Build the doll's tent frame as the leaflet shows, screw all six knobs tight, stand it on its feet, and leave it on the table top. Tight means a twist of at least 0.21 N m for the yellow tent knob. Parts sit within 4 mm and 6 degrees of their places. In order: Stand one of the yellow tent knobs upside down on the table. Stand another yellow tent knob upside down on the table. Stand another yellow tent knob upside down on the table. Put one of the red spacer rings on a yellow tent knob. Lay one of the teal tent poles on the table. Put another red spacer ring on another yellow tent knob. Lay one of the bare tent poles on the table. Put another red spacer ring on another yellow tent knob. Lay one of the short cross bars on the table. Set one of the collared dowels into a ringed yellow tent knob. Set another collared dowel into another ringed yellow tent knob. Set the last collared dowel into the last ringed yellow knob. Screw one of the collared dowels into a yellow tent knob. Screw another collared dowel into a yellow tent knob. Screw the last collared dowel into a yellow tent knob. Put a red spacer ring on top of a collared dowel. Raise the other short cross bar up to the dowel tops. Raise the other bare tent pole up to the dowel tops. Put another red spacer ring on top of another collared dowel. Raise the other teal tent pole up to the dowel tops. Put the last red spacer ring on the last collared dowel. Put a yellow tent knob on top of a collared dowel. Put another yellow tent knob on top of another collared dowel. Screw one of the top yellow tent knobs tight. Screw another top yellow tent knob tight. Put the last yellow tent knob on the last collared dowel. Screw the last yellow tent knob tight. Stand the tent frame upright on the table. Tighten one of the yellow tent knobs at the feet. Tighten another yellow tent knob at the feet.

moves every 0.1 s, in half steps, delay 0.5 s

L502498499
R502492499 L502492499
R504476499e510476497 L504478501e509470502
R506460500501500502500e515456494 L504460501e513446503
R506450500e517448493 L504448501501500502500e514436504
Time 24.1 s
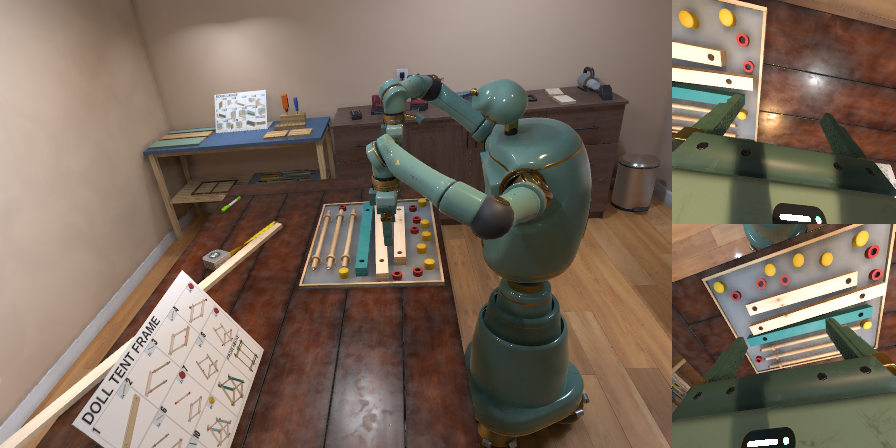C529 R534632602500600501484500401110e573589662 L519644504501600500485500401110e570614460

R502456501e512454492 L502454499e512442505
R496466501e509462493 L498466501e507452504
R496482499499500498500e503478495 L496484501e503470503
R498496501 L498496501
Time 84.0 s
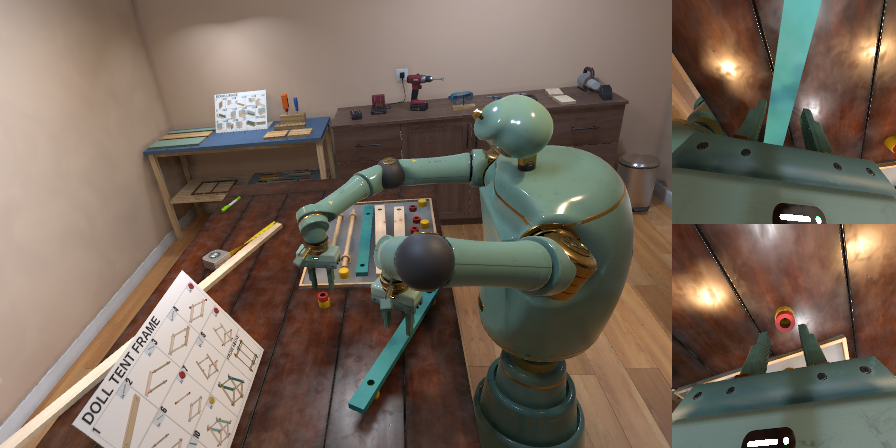C529 R470684510499600502404499527040e525621556 L516684458500600499419501559048e525593397

R588490598501504498500 L456492564501598502500
R587490596501504496500 L456494564501598502500
R584492593499506496500 L456494564500598500500
R570494580 L453492563501596502500
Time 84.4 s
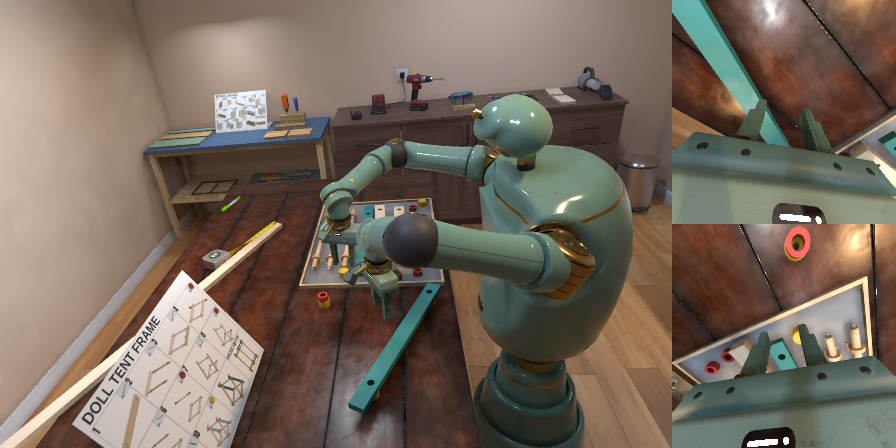C529 R487680530499600501405498530040e535617584 L507681471501600498472502596048e521591410

R555494561501502498500 L453494563502596501500
R530496533 L455494562502598501500
R511500511 L455494561501596502500
L460494551501580502500
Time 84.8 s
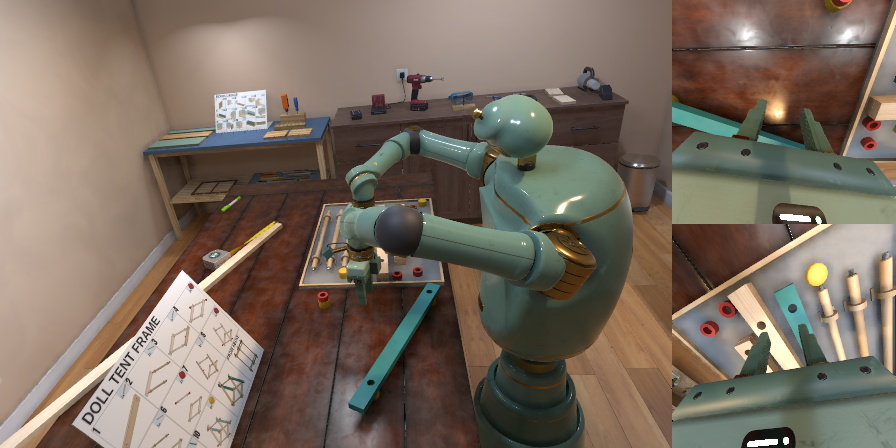C529 R505678550499600501405499533040e552616605 L497679485500600498543501590048e518595423

L472496539501560502500
L485498521501534502500
hold
hold
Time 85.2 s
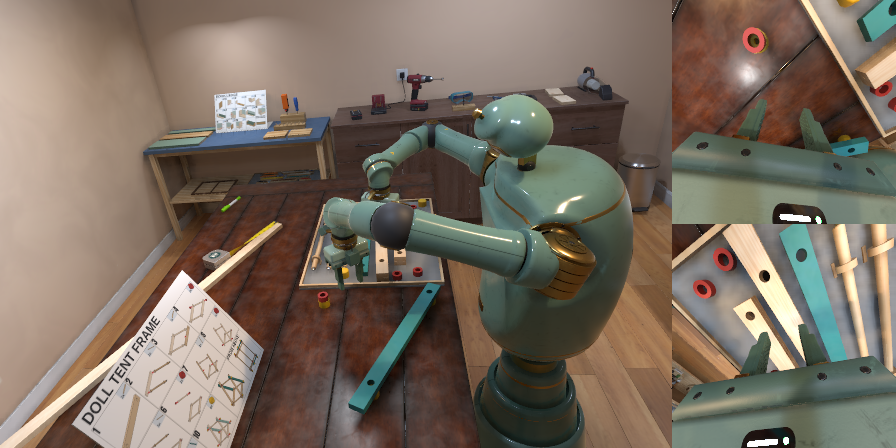C529 R517676563500600500406500535040e567616615 L487678498500600499592500540048e517600438

hold
L502500499500500500500
hold
B500499500
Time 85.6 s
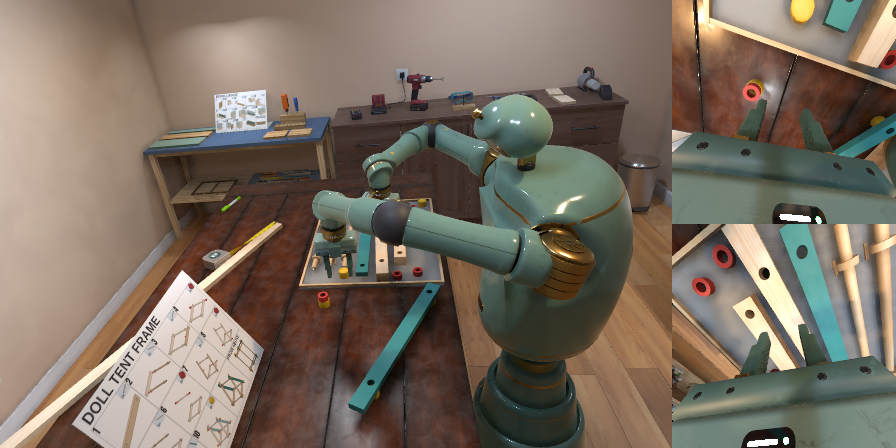C529 R517677564500600501406500534040e567616615 L481677507500600498600500495048e518605448

B498495500
L500498500 B496489500
B494483500
B492478500
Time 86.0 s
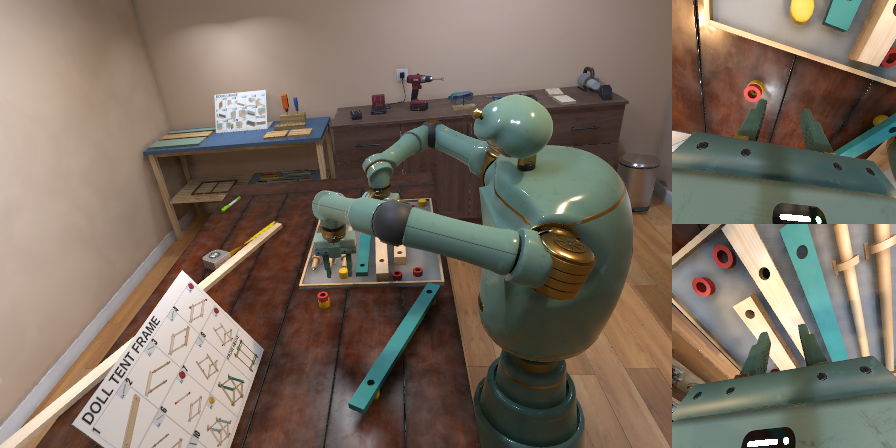C529 R517677563500600501406500535040e567616615 L481677507500600499600500495048e518605448

B491473500
B490468500
B488463500
B486460500
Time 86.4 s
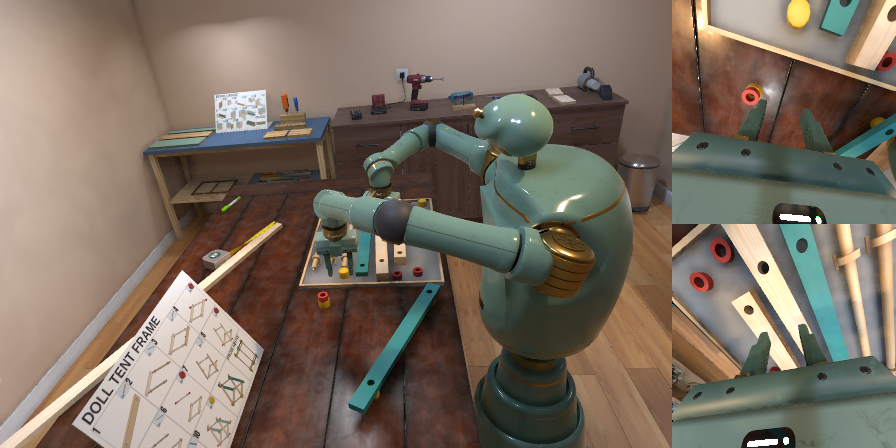C529 R518677566500600501406500535040e568616617 L482677509500600499600500495048e519605450

B485458500
B485456500
B484454500
B484452500
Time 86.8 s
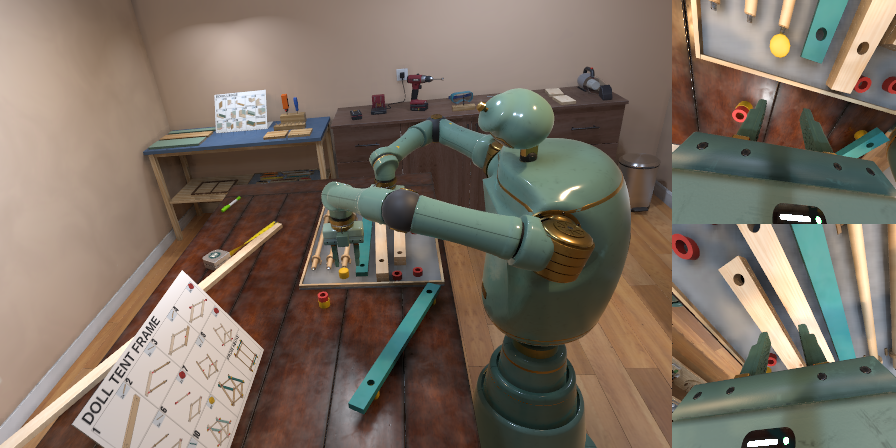C529 R523677578500600501406500535040e573616628 L487677521500600499600500495048e524605461

B484453499
B484454499
B485456500
B486459500
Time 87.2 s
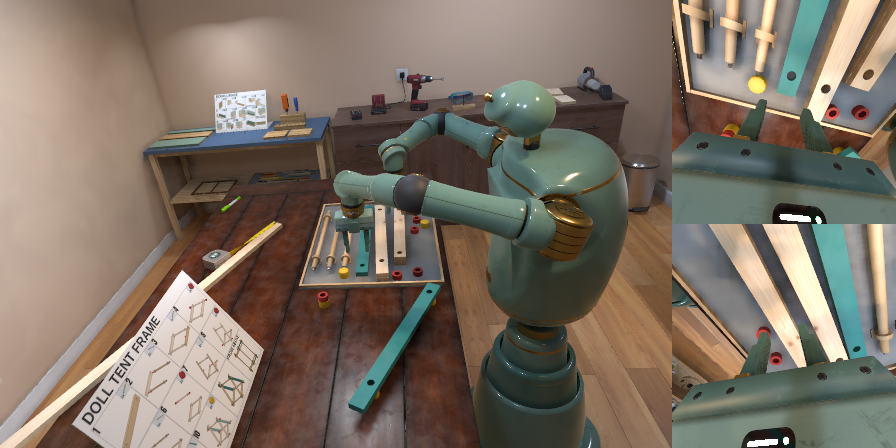C529 R531677596500600501406500535040e580616645 L496677539500600499600500495048e532605478

B487462500
B488465500
B489469500
B491474500
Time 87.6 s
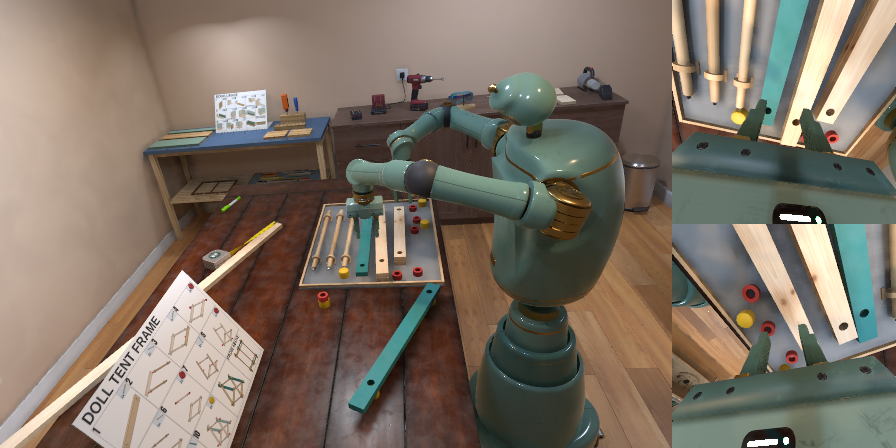C529 R540677615500600501406500535040e590616665 L504677559500600498600500495048e541605498

B493480500
B495486500
B497491500
hold
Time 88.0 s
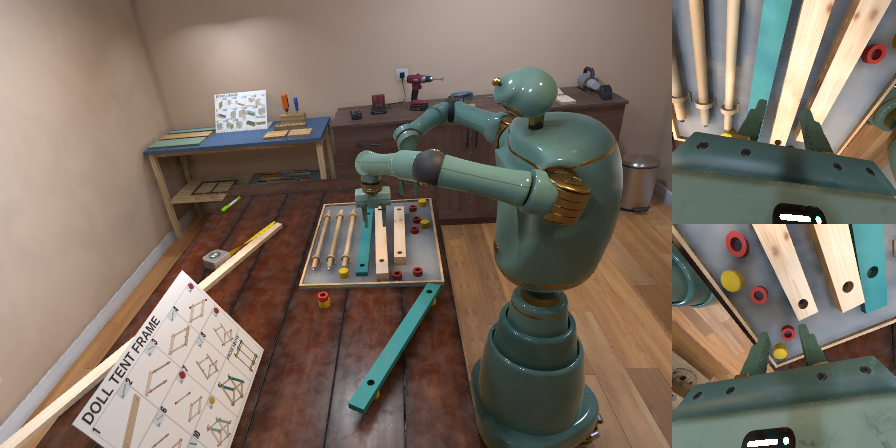C529 R547677631500600500406500535040e597616680 L511677574500600498600500495048e548605514

hold
hold
R503522503 L501520504
R503546510 L503540510
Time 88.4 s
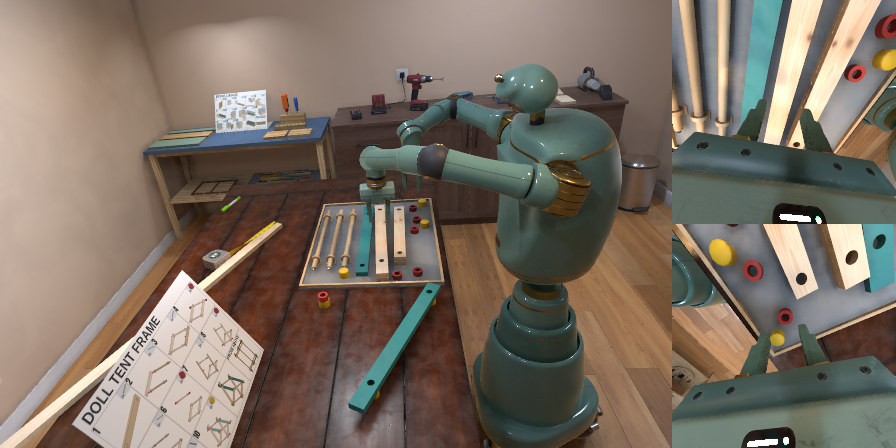C529 R551677638500600500406500535040e601616689 L515677582500600498600500495048e552605522

R503556512500502500500 L504548513
R503550510 L501542510
R503530503 L502524506
L502508501
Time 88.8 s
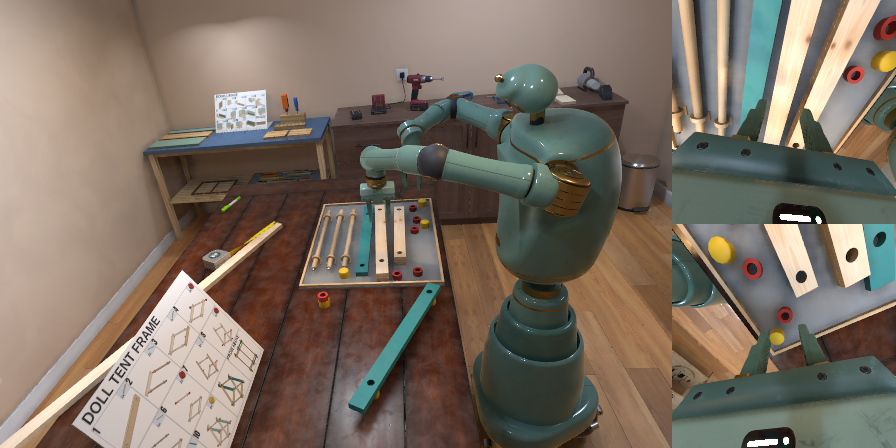C529 R551677638500600501406500535040e601616690 L515677582500600499600500495048e553605523

hold
hold
hold
R496514493
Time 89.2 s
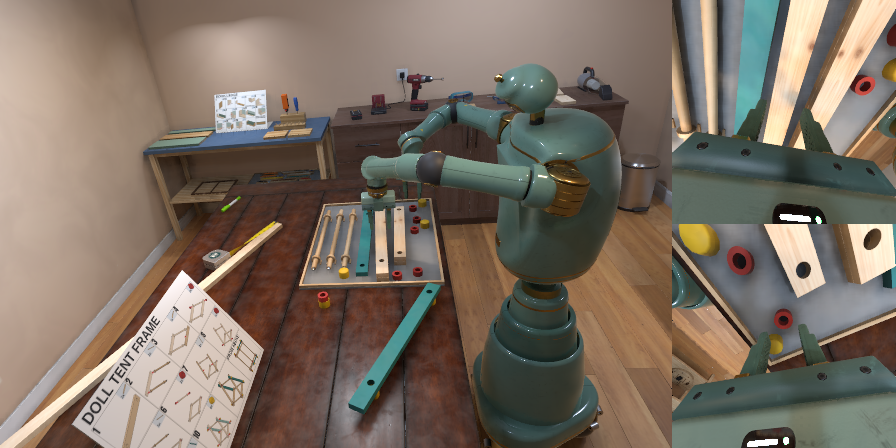C529 R551688641501600501406500535040e602621691 L515687584500600498600500495048e552611526

R494528487 L500500500
R495532491498498501500 L498512492
R499530496 L496524487
R502528499501500502500 L497530490
R502526499 L501530496
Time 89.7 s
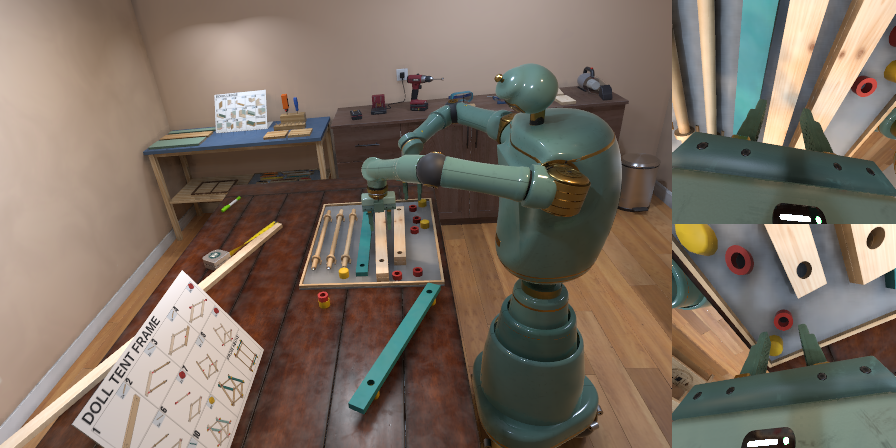C529 R551689640500600501406500535040e602621691 L515687584500600498600500495048e552611526

R500516500 L502520499
hold
hold
R502498499500500500460 L500498500500500500460
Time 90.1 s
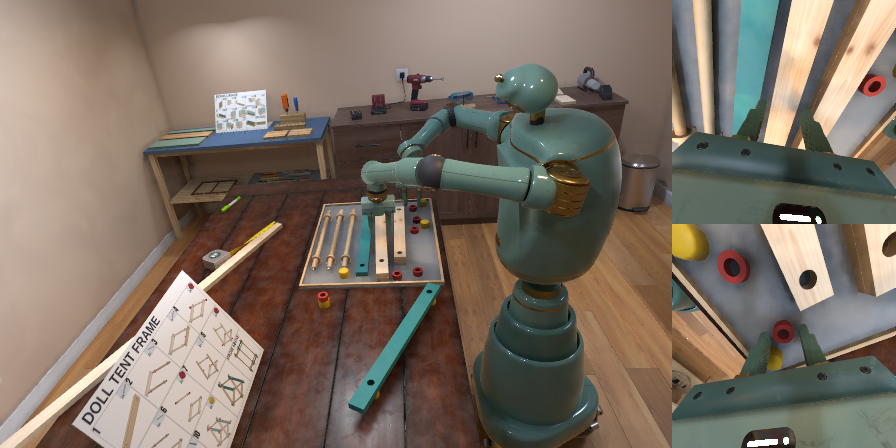C529 R550696639500600500406500535040e600624690 L515691583500600498600500495048e552613525

L500498500500500500460
L500498500500500500460
L500498500500500500490
L500498500500500500490
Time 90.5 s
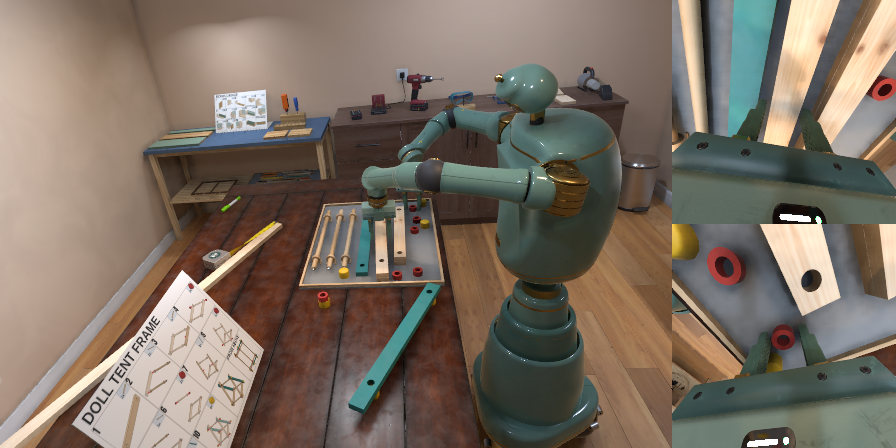C529 R550699639500600500406499535040e599626689 L515694582500600498600500495048e551615526

L502498499500500500490
hold
hold
hold
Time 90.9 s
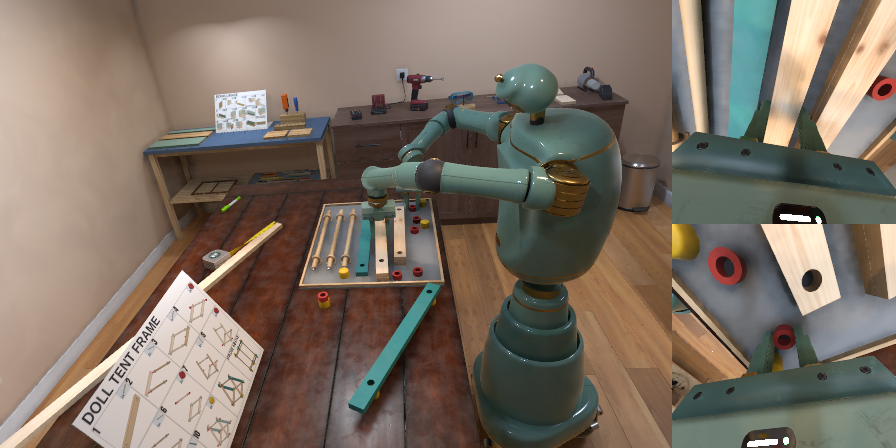C529 R551699639500600500406500535028e599626689 L515694583500600498600500495037e551615526

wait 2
R502468499 L500468500
R501438496 L499434496
R501418473 L495410481500496500500
R501420444500498500500 L487412460502492499500
R498438411 L469442428502486499500
R498460388499496498500 L457480398500482500500
R497472380499496498500 L451500385499478498500
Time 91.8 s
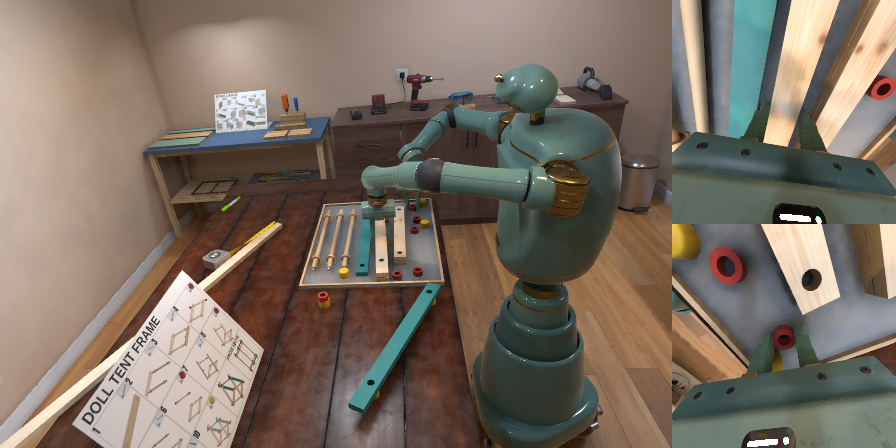C529 R550696639500600500406500535028e600625690 L514692583500600498600500495037e551614526

R497474380500496500500 L450502383499478498500
R498474382498496501500 L453502384498478501500
R497472380498496501500 L453502384498478501500
R497472378498496501500 L453500384500478500500
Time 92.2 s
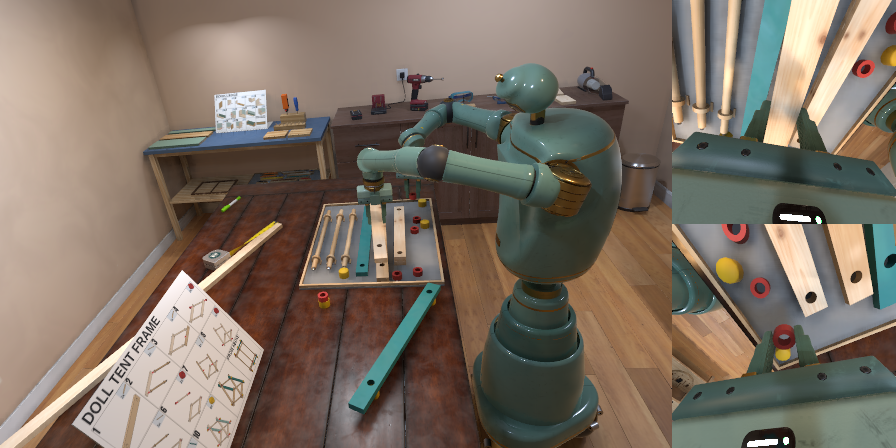C529 R550681628499600500406499534028e593618686 L511676574499600499600501500037e551603517

R497472380498496501500 L454502388500480500500
R498474382498496501500 L461500407498482501500
R497474385498496501500 L472500429498486501500
R498478403 L485500463
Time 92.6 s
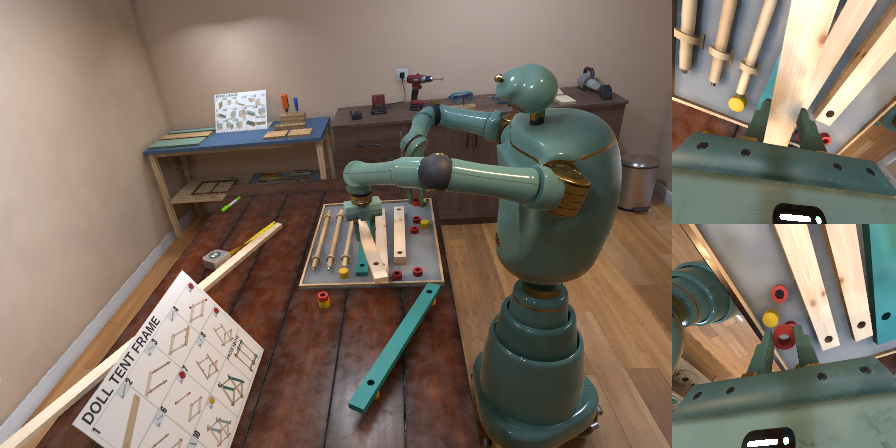C529 R549675603500600501405500531028e576616670 L501676550501600499599500516037e549603500

R498482426499498502500
R499490461
R499496488
hold
